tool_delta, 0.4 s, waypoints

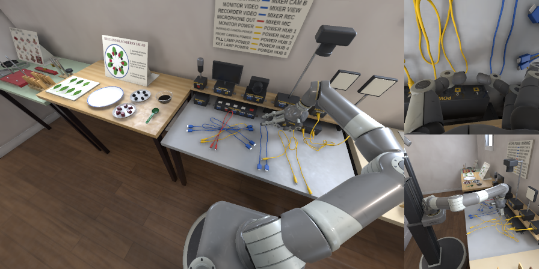R 482 650 558, -15 99 5, -94 -16 30, 20, tips 0 -23 158, 30 123 159, 0 21 160, -30 125 157. Base. Head 16 52. Camera 701, 0 79 62, 100 0 0

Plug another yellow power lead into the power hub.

R506503479500500501500t500501500i500502498m500499500r500500500 B500500500 E500500
